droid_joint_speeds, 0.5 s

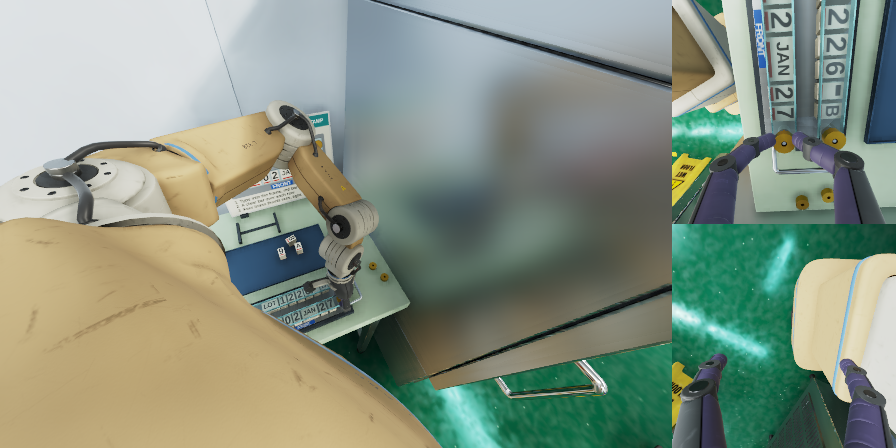R joints 9 21 -124 46 4 -23 30, -3 -303 597, 0 0 -100, 0 100 0, 126, tips 0 -74 146, 0 74 147. L joints 79 26 -119 118 -64 -24 63, 250 211 911, 0 0 -100, 43 90 0, 17, tips 0 17 145, 0 -16 146. Torso joints 655. Base. Head 43 50. Camera 69 54 1520, 46 44 -77, 68 -73 0

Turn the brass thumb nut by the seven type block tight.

[0.00, 0.00, 0.00, 0.00, 0.00, 0.00, 0.00, 0.00, 0.000, 0.000, 0.000, 0.000, 0.000, 0.000, 0.10, -0.06, -0.15, 0.02, 0.12, 0.03, -1.85, 0.99, 0.000, 0.000, 0.000, 0.000, 0.000, 0.000, 0.000, 0.000, 0.000, 0.000, 0.00, 0.00]
